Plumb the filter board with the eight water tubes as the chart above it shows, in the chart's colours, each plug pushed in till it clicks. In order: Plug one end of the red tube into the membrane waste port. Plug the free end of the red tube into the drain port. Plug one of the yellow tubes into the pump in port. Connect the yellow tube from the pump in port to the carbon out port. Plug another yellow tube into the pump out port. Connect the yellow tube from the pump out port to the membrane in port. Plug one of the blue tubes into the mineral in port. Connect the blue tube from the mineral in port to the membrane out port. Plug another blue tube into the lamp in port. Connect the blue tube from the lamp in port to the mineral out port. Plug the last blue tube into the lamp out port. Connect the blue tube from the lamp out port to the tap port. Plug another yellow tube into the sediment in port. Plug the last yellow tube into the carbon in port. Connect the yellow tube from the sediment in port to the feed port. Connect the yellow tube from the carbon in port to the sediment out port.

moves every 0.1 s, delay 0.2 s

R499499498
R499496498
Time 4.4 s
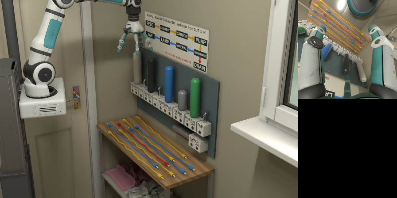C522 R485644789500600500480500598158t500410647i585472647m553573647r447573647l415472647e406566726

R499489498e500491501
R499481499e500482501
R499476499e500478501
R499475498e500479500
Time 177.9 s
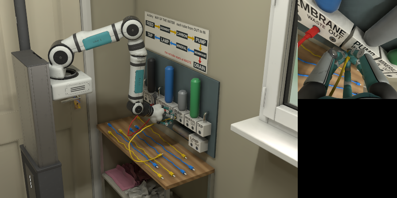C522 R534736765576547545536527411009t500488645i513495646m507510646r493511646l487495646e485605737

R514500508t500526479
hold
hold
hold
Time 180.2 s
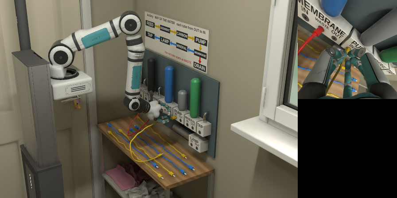C522 R528729762575550543541517410025t500480645i518494645m510517645r488519645l481492646e480593734

R484480490470482497500t500498501m502502501
R483481489470481498500
R482482489471479498500i501500500m501501500
R482483489472478499500
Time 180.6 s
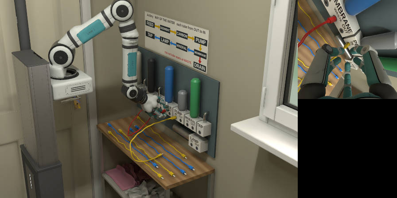C522 R523722758568563537559482422036t500474646i525492646m515521646r485522646l475492646e472581734

R481484488473478500500
R481485488473477500500
R481486488474475501500
R480487487475475503500
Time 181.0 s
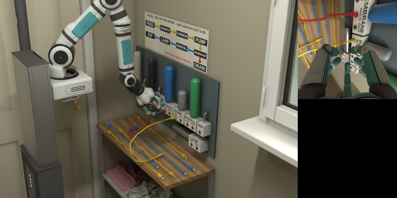C522 R514715753559576528579454458037t500473647i525492646m516522646r485522646l474492646e459567734

R479488486476475504500
R480491487479476504500
R482494487482477505500
R484496488484480506500
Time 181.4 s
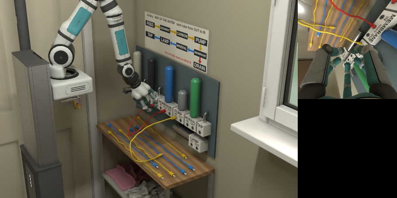C522 R504709747546587516586452514038t500473647i525492646m516522646r485522646l474492646e445557733

R486497489486482506500
R487499490488482506500
R487500490489483507500
R488502490490483508500
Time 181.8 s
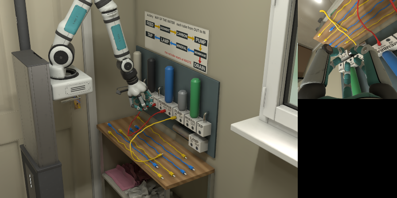C522 R497708742535593507580466549038t500473647i525492646m516522646r485522646l474492646e440554733

R489503491490483508500
R489506491491483509500
R490508492492483510500
R492511493492482511500
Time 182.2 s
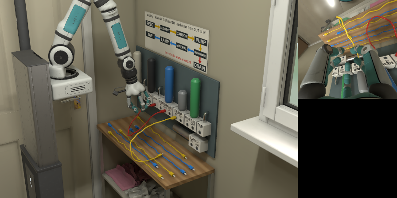C522 R493709739525597501569481570038t500473647i525492646m516522646r485522646l474492646e440554733

R493514494492480512500
R495517495492478514500
R497519496493475516500
R498522497494473518500
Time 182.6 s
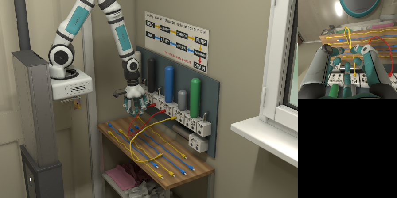C522 R488714735509599494549501587038t500473647i525492646m516522646r485522646l474492646e446557734

R499524498496472519500
R499525499497471520500
R500524499499472520500
R500520499500477517500
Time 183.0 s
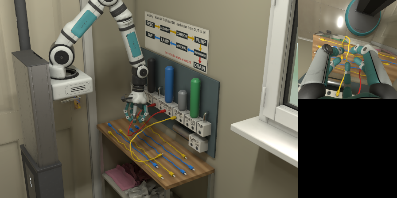C522 R487724734487598485509516598038t500473647i525492646m516522646r485522646l474492646e459567738

R500515499501483513500
R499512500501490507500
R499511500500496503500
R499508499
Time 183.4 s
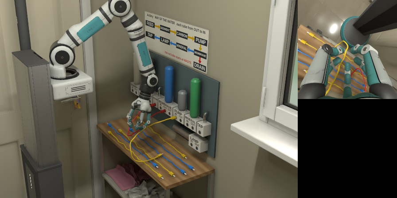C522 R487733734469592477471514595038t500473647i525492646m516522646r485522646l474492646e470580741

R499505499
hold
hold
hold
